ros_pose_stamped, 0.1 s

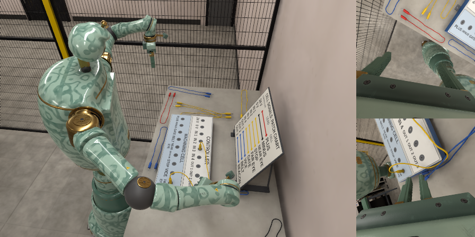R 441 -343 142, -31 59 -74, 71 -37 -59, 17. L 302 407 326, 0 0 -100, 0 -100 0, 110. Base. Camera 309 -888 1024, 7 74 -67, 99 -12 -2
right_pose: {position: {x: 0.4413, y: -0.3433, z: 0.1418}, orientation: {x: -0.829, y: -0.430, z: 0.000, w: 0.359}}
right_gripper: {position: 0.0166}
left_pose: {position: {x: 0.3015, y: 0.4071, z: 0.3256}, orientation: {x: -1.000, y: 0.000, z: 0.000, w: 0.000}}
left_gripper: {position: 0.1100}
base: {forward: 0.0000, left: 0.0000, turn_left: 0.000}

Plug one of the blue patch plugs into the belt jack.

right_pose: {position: {x: 0.4315, y: -0.3423, z: 0.1245}, orientation: {x: -0.871, y: -0.346, z: 0.098, w: 0.336}}
left_pose: {position: {x: 0.3018, y: 0.4070, z: 0.3256}, orientation: {x: -1.000, y: 0.000, z: 0.000, w: 0.000}}
